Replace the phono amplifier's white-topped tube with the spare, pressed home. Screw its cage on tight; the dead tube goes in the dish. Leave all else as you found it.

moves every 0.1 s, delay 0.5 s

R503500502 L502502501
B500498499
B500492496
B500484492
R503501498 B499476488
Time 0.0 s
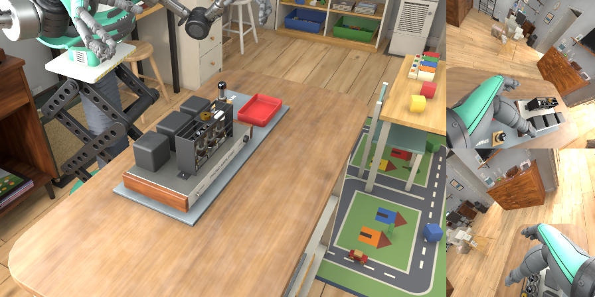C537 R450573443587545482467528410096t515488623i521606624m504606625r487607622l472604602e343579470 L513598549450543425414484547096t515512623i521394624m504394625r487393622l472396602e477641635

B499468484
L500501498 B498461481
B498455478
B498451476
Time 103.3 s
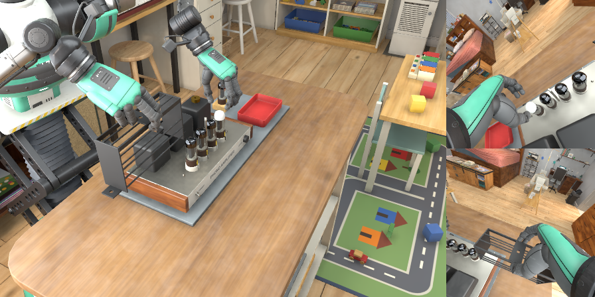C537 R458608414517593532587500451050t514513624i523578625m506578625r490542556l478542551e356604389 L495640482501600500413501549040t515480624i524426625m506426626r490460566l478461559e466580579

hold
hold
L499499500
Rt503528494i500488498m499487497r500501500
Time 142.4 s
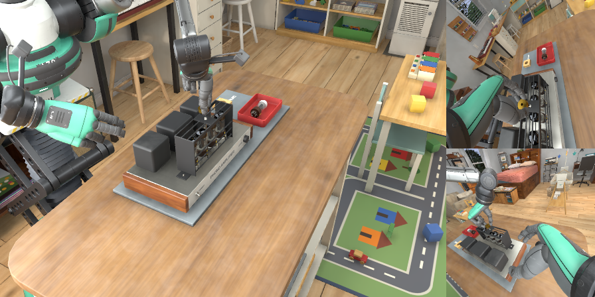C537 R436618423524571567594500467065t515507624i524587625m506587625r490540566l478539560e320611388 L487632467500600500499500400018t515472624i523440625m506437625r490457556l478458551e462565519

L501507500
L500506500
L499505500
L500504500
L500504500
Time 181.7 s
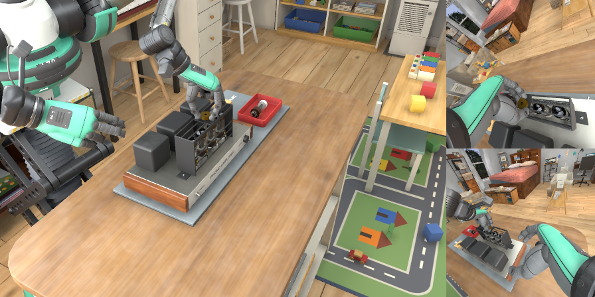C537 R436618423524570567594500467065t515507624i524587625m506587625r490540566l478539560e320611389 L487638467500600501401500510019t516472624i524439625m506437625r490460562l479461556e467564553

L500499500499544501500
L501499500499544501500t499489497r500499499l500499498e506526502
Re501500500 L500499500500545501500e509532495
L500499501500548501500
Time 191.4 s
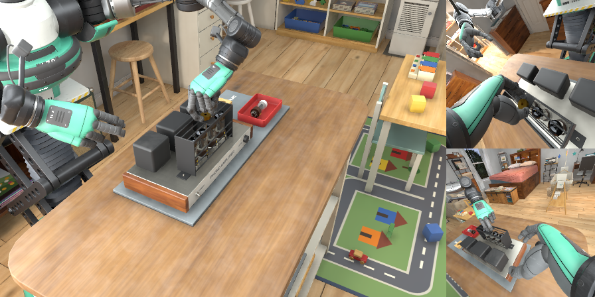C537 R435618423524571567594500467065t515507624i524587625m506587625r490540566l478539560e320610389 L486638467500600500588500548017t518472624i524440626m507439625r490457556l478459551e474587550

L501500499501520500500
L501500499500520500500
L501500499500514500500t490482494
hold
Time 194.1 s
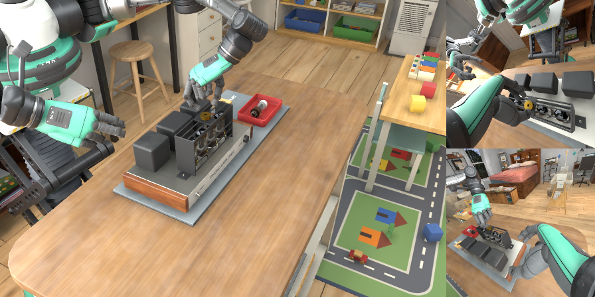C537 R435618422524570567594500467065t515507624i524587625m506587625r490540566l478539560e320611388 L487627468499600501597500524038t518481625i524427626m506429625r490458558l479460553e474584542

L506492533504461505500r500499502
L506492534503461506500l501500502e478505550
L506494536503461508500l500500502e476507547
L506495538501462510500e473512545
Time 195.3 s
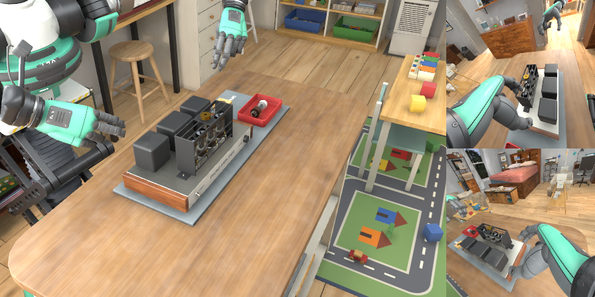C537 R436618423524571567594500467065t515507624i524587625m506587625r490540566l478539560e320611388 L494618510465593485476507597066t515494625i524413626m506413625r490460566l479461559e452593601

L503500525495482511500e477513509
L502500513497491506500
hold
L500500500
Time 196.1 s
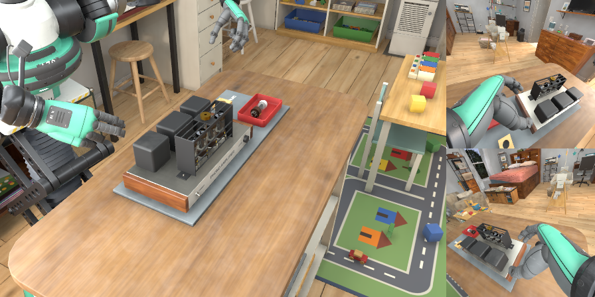C537 R436618423524571567594500467065t515507624i524587625m506587625r490540566l478539560e320611388 L498618533456571446423500563066t515494625i524413626m506413625r490460566l479461560e430605614

hold
hold
hold
hold
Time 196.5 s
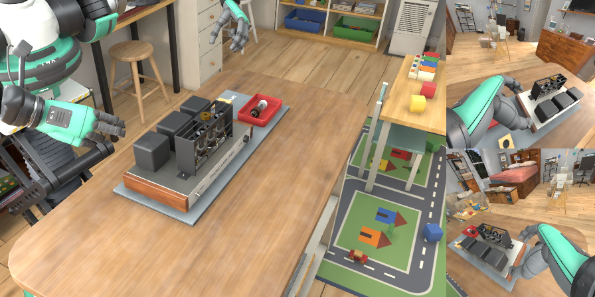C537 R436618423524571567594500467065t515507624i524587625m506587625r490540566l478539560e320611388 L498618533456572446423500563066t515494625i524413626m506413625r490460566l479461560e430605614

hold
hold
hold
hold
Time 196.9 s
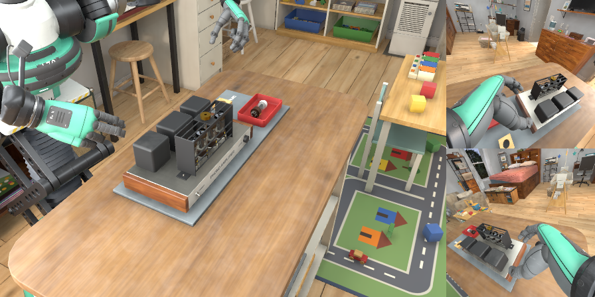C537 R436618423524571567594500467065t515507624i524587625m506587625r490540566l478539560e320611388 L498618533456572446423500563066t515494625i524413626m506413625r490460566l479461560e430605614

hold
hold
hold
hold
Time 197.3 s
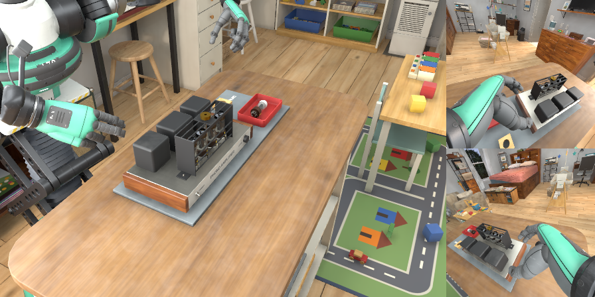C537 R436618423524571567594500467065t515507624i524587625m506587625r490540566l478539560e320611388 L498618533456572446423500563066t515494625i524413626m506413625r490460566l479461560e430605614

done
